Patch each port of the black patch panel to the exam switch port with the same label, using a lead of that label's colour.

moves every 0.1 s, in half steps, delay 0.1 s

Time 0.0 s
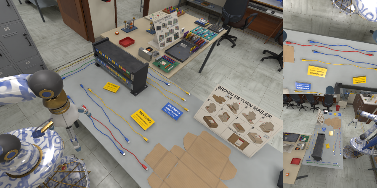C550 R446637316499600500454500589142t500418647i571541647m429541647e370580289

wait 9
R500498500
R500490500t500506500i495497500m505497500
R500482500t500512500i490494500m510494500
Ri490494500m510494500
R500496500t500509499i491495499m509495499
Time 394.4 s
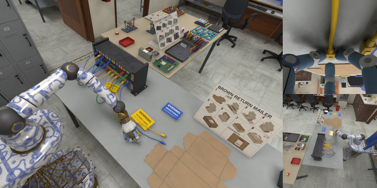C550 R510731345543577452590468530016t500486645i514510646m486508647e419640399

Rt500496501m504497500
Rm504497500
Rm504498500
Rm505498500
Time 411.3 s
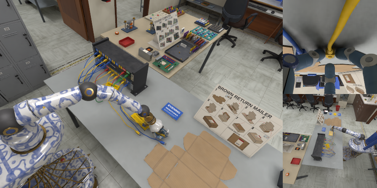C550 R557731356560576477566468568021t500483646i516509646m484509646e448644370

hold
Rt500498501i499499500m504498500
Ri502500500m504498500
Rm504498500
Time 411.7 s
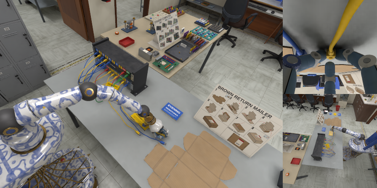C550 R557731356560576478566468568014t500486646i514509647m487507647e448644370

Rm504497500
Rm504497500
Rm504497500
Rm505497500
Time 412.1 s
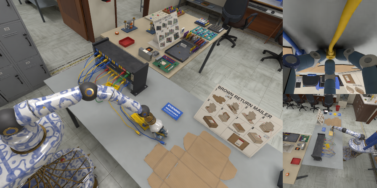C550 R557731356561576478566468568012t500485646i515510646m491505647e448644370

Rt500501500i497497499m504498498
Rt500508497i489492494m511494492
R500502500t500504498i493495496m506497495
R500492500i494496497
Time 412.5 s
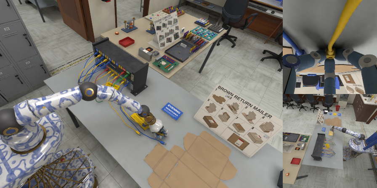C550 R557731356561576478566468568007t500486645i513508646m495502646e448644370

R498480500t500504498i494496497
R498470500t500506497i493495496
R500464500t500507497i492494496m505497497
R500464500i491494495m506496497
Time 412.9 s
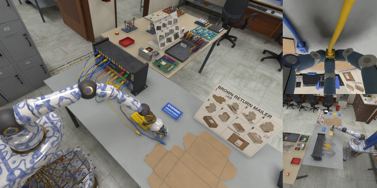C550 R557727356560577478566468568007t500486645i513508646m496502645e448641370

R500468500t500508496i490493494m507496496
R500482500t500509496i489492494m508495495
R500492500t500510495i488491493m509495494
hold
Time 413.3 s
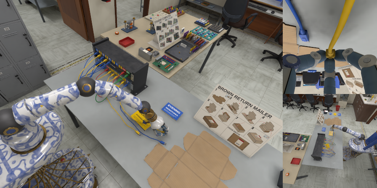C550 R557721356560577478566468568006t500486645i513508645m496502645e447636370

hold
R491490505
R480478511
R458464525
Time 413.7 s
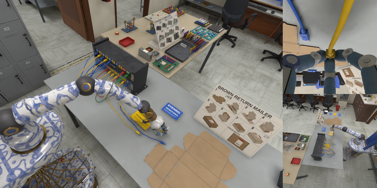C550 R556720357560577478566468568006t500486645i513508645m496502645e446635371

R439456536m508495495
R418456549t500511495i487490492m509494494
R405460558t500512493i485489490m511493492
R396462562t500514493i483488489m512492491
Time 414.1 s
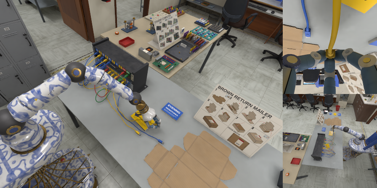C550 R541711366561576478566467568005t500487645i513508645m496502645e436622380

R392464564t500515492i483487488m513491490
R390464566e393464556
R392466564e392472550
R393468560500500502500e392474538
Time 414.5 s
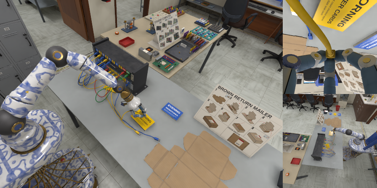C550 R518703379561576478565467568005t500487645i512508645m497502645e415611392

R393470556500498502500e391474527
R390474551498494502500
R385478545498492500500
R381482540500488500500
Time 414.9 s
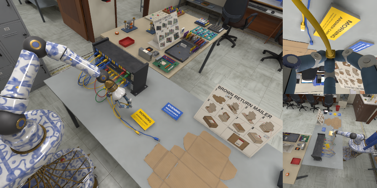C550 R494697391561577480563468571005t500487645i512508645m497502645e391605398

R382482538500486502500
R380484536500486502500i484486488m512491491
R382484536498486500500
R378484538498486500500
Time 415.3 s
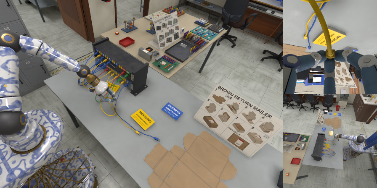C550 R468693399563577487555467577005t500487645i512508645m497501645e367598394

R375482539500486502500
R380482538500484500500
R391482542498482500500t501515491i484485488m511492492
R418478551498476498500
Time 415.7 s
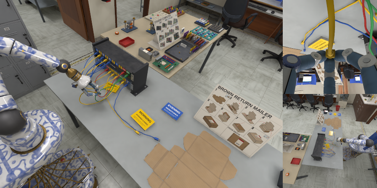C550 R442689407564576495545467583005t500487645i512508645m497501645e343596385

R451472564499466494500
R485470577501456492500
R512470588501450490500t501511494i489489492m504496497
R529474599502446488500t501513493i487488491m506495496
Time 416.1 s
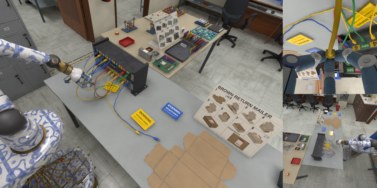C550 R434683423567573513520466592005t500487645i512507645m497501645e335593377

R534480608504444488500t501514492i485486489m508494494
R535486612506446489500t501516491i484485487m510492492
R537490610508448489500t501516491
R540500604507454491500t501516491m510493493
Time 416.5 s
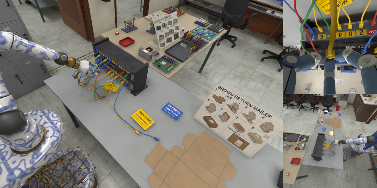C550 R441680447562567540479465591005t500487645i512507645m497501645e349588380

R544512593507464495500t501516491i484485488
R544528577505476497500
R542536558504488499500
R538536544502494500500
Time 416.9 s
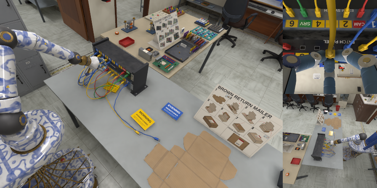C550 R450684466554563555458464583005t500487645i512507645m497501645e369590388

R532528533
R523516521
R514506512t501514492i486486490m505495496
R505502505t501512494i489488492m502497498
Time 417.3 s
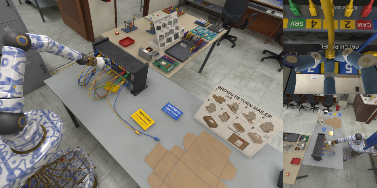C550 R456689473553563556457463582005t500487645i512507645m497501645e378596394

Rt501512493
Rt501512493
Rt501513493m503497498
hold
R505500505502500500500
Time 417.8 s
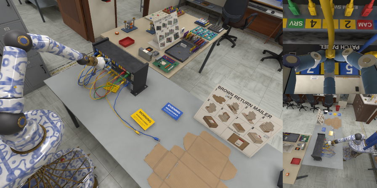C550 R456689473553563556457463582005t500487645i513507645m496501645e378597394

R511500510504500499500
R514502514504500499500
R514502514504500499500
R512502514
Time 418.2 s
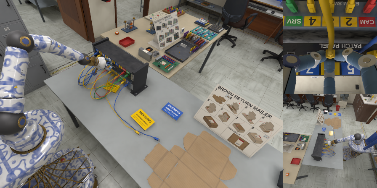C550 R458689475554562558457461581005t500487645i513507645m496501645e380598395

R511500512
R511500510t501513493i488487491
R511502510t501515492i486486489m505495497
Rt501516491i483485488m507494496
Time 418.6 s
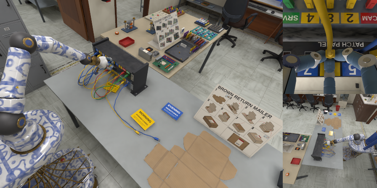C550 R460689477554561558457461581005t500487645i513507645m497501644e382600396

Rt501517490i482485487m507494495
Rt501517491
Rt501516491
hold
R507504507t501516491m506495496
Rt501516491
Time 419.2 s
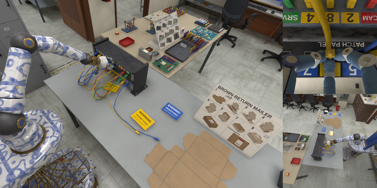C550 R460689477554561558456461581004t500487645i513507645m497501644e382600396

Rt501516491m505495497
R507502509t501516491
R507500507t501516491
Rt501516491
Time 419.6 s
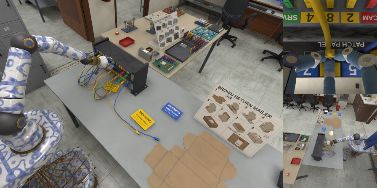C550 R460689478554561558457461581004t500487645i513506645m497500644e382600396

R509500505t501516491m504495497
R509502505t502516491
Rt502517490
R507502507t502516491
Rt502516491
Rt502516491
Rt502516491
Rt502516491
R507504507t502516491
R507506507t502516491
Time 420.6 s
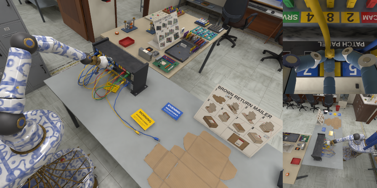C550 R460689478554561558456461581004t500487645i513506645m497500644e382600396

Rt502516491
R507504509t502516491
R507502511t502516491
R507498509t502516491
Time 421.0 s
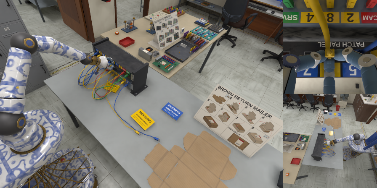C550 R460689478554561558457461581004t500486645i513506645m497500644e382600396

R509498507t502517491
R509500505t502517491m504496497
R510504503t502517491
R509504505t502517491
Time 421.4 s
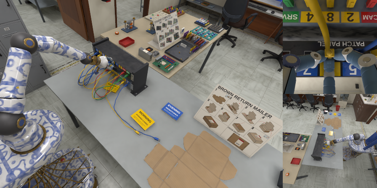C550 R460689478553561558456461581004t500486645i514506645m497500644e382600396

R507502507t502517490
Rt502516491
Rt502516491
Rt502516491
Rt502516491
Rt501513494i486489491m503497498
R504502503t500504498i495496497m501499499
R500502500t500499500i501500500m499500500
R498502498t500499500i501500500m499501500
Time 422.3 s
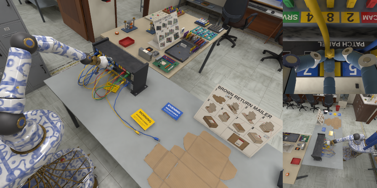C550 R460689477554561558456461581006t500486645i514507645m497501644e382600396

R497502495t500498500i501500500m498501500
R490502486i501500500
R483502479
R480500481
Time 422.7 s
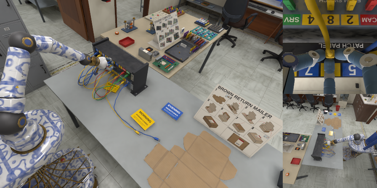C550 R459690476554561559456461581011t500483645i516508646m494502645e380599396

R486500486
R493500491i499500500
Rt500502500i498499500
Rt500503500
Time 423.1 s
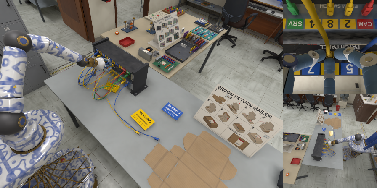C550 R456689473554561559456461581010t500483645i516508645m494502645e377598395

hold
Rt500499501i499501501m499502502
Rt500502501i497500501m501500502
hold
Rt500503501i496498501m503499501
Rt500504501i496498500m499501500
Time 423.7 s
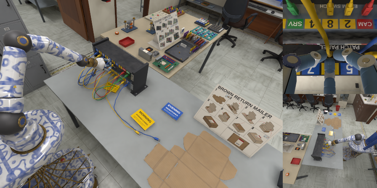C550 R456689473554561559456461581007t500487646i512507646m494503647e377598395

Rt500504500i496497500
Rt500501500i495497500
Rt500506497i492495496m508495496
Ri492495495m509495496
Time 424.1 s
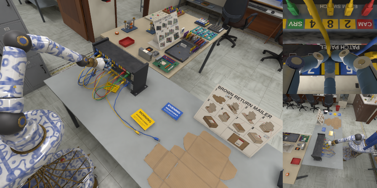C550 R456689473554561558456461581003t500489647i509506648m494504647e377598395

R503500505t500507497
R507500509
R510502514
R512504518
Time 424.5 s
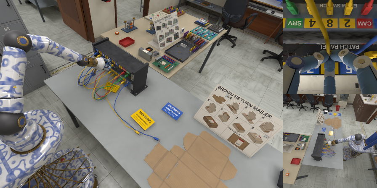C550 R456689473554561558456461581000t500490647i510504647m497501645e377598395

R515504522
R517504523
R517504523
hold
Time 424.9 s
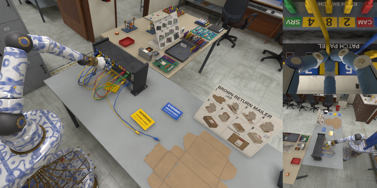C550 R457689475554561558457461581000t500489647i510503646m497502645e379598395

hold
R509506511t500505498i493498497m504498498
R505504507t500500499i499502499m497502500
R494502497t500494500i505505500m489506501
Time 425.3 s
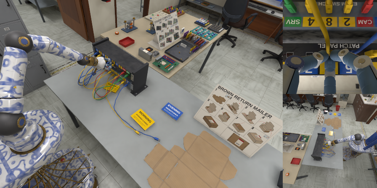C550 R457689475554561558457461581000t500489647i510504646m497502646e378598395

R484498486t500492500i507506500m486508501
R470488470500502500500t500492500
R463476459500506500500
R460464456500510502500t500499500
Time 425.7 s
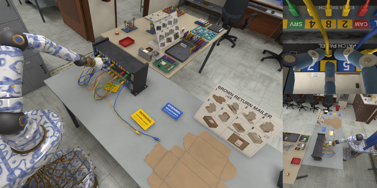C550 R452687470554561558457461581020t500481646i515509646m485509646e374596393

R462456454498514502500
R477458444498518502500
R499466437498522502500
R534480428497524504500
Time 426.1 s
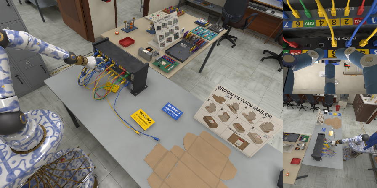C550 R446679459559562551467461586022t500481646i516510646m483510647e362589386

R562492420497524504500
R579500410495526503500
R586502407495528503500
R588504407497528504500
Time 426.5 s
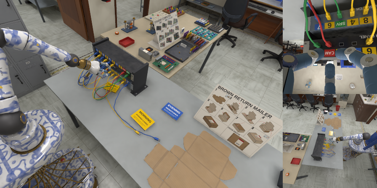C550 R460677441566565538484462591022t500481646i516510646m483510647e364586383

R587508409497526504500
R585516413497526504500
R582526416499526504500
R580538416499526504500
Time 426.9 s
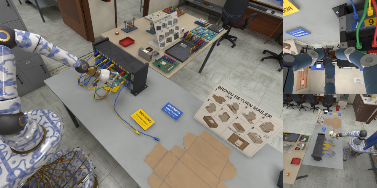C550 R478680421570567524504463593022t500481646i516510646m483510647e375585383

R578544418497524504500
R578548418497524506500
R578550420499526506500
R578552416499526504500
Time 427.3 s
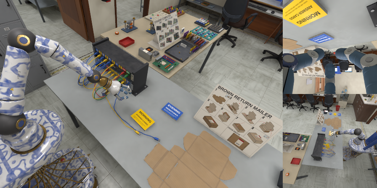C550 R495690402571570510522465591022t500481646i516510646m483510647e391589386

R580552416499526504500
R581548414501526504500
R580542414501524504500
R581534412499524504500
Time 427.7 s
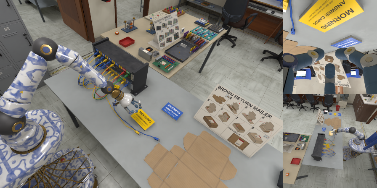C550 R513701384569572496541465584022t500481646i516510646m483510647e409598386

R583530412499526504500
R585530411501526504500
R582530414501524504500
R573534421501524504500
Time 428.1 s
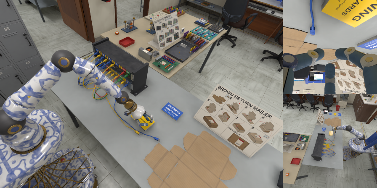C550 R531709364565575484557467575022t500481646i516510646m483510647e427607380

R561542436502522502500
R540546459502518502500
R519546480502514502500
R507536493500508500500
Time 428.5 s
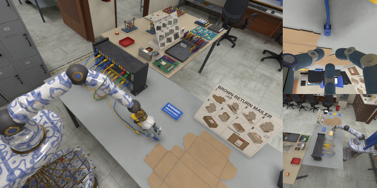C550 R542718352559577475569468565022t500481646i516510646m483510647e440620374

R502524498500504500500
R500510502500502500500
hold
hold
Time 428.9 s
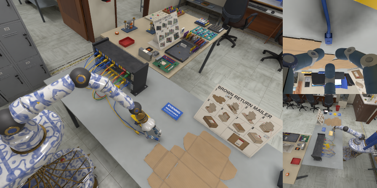C550 R543723352558577473571468562022t500481646i516510646m483510647e441626375

R500500500
hold
R505508497
R509516493
R513524492500498498500
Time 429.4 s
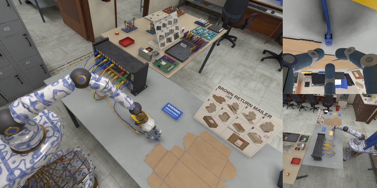C550 R543724351558577473571468562022t500481646i516510646m483510647e442627375

R511528491
R507528495
R502524498
R500518500
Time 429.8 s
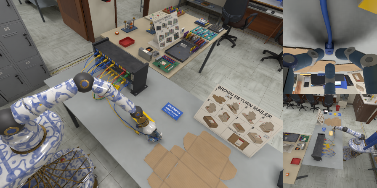C550 R546730350559576473571468563022t500481646i516510646m483510647e444632373

R502510500
hold
R500508500
Rt500502501i497498500m504497500
hold
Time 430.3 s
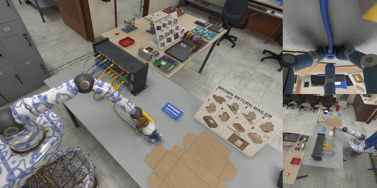C550 R545731350559576473571468563020t500483645i516510646m483510647e444634373

R502506502t500502502
Rt500496502i502500501m505497500
Rt500496501i502500500
Rm505498500
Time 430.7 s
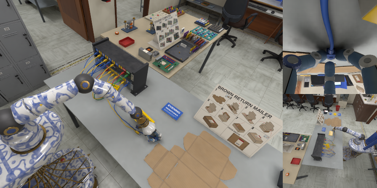C550 R545731350559576473571468563014t500487646i514510647m487507647e444634373

R500506500m505497500
Rm505497500
Rm505497500
Rt500501500i497497499m505497497
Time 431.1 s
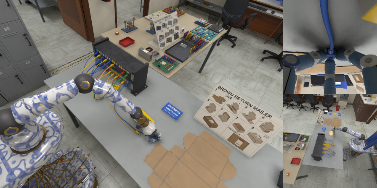C550 R546731350559576473571467563011t500486645i515510646m492504647e445634373

Rt500503499i494495497m507496495
hold
R500498500
R498488500t500503499m507496496
R498476500t500504498i493495496
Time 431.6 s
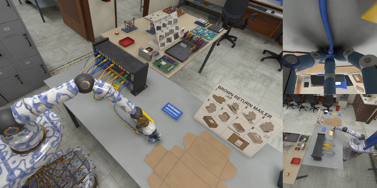C550 R546731350559576473571467563008t500486645i514509646m495503645e444634373

R500466500t500506498i492494496
R500462500t500507497i491494495m506497496
R500464500i491493495m507496495
R500474500t500508496i490492494m509495494
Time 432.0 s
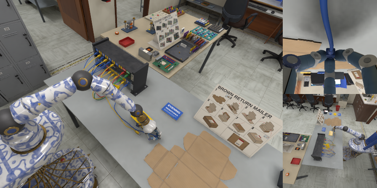C550 R546724350559576474570467563006t500487645i513509645m496502645e443628373

Rt500509496i489491494
Rt500509495i488491493m510494493
hold
hold
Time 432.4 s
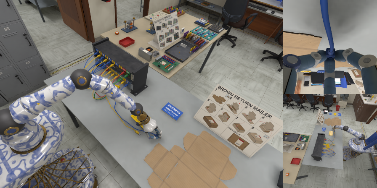C550 R546722350559576473571467563006t500487645i513508645m496502645e443626373

R493488507
R484476516
R465460534500498500500e464464529
R448452551500496500500i489490493m509495494e448454541
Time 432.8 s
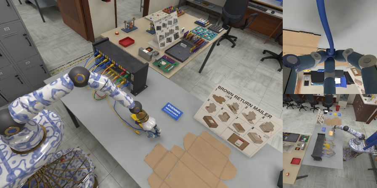C550 R543718352559576474570467563006t500487645i513508645m496502645e441624374

R434450568500494500500t500510495i488489492m510494493e433450547
R423454578500494502500t500512494i486488491m512493492
R418458584500496502500t501513493i484487489m514492490
R418460586500496500500t501514492i483487488m515491489
